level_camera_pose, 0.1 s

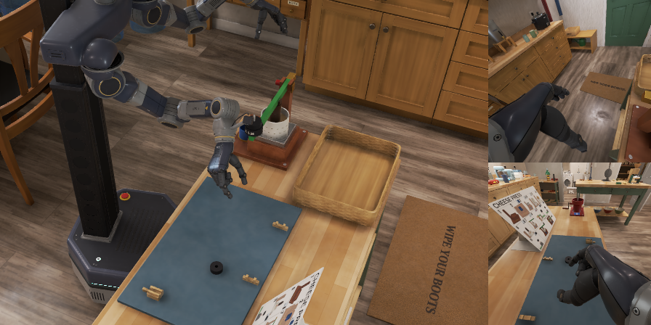R 16 1253 1258, 47 82 -34, -59 0 -81, 36, tips 15 11 124, 15 82 125, 6 44 74, -10 40 66, -21 39 60. L 136 1158 1984, 13 95 -30, -90 -1 -43, 96, tips 15 12 123, 21 -106 124, 4 -106 125, -13 -107 122, -28 -104 102. Base. Camera 1450, 2 68 74, 100 -3 0
R504813565547582466441500419036t500500500i500500500m500500500r500500500l500500500 L534790746513595470410499457096t500500500i500500500m500500500r500500500l500500500 B500500500

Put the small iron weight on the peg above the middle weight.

R500821555544581461433500426037t500499500i500501500l501500499
